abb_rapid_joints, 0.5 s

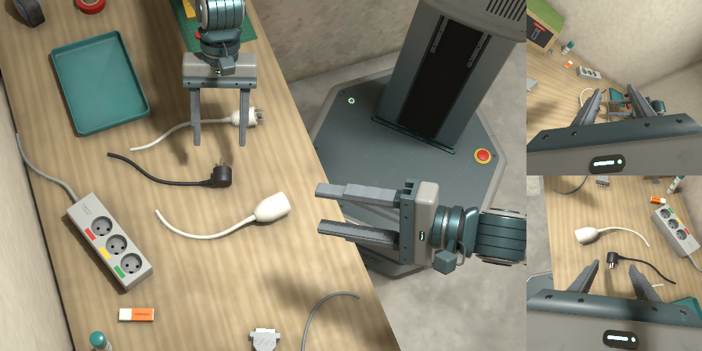R joints 8 52 -1 139 -121 94 17, 484 -340 102, 45 21 -87, 43 -90 0, 72. L joints 43 7 -22 109 -106 78 42, 610 -96 300, 16 -95 -28, -37 -32 87, 62. Torso joints 716. Camera 1058 -44 1396, -38 -13 -91, -42 91 4
T_ROB_R: MoveAbsJ [7.8,52.4,-0.8,138.8,-121.4,93.8,16.5], vmax, fine, tool0;
T_ROB_R: g_MoveTo 71.9;
T_ROB_L: MoveAbsJ [43.3,7.3,-21.9,108.6,-106.3,77.6,41.8], vmax, fine, tool0;
T_ROB_L: g_MoveTo 61.8;
Set_torso [716.1];

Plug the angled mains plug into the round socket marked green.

T_ROB_R: MoveAbsJ [6.9,51.3,-2.3,138.4,-123.7,92.8,16.0], vmax, fine, tool0;
T_ROB_L: MoveAbsJ [43.1,7.2,-21.8,108.6,-106.2,77.3,41.8], vmax, fine, tool0;
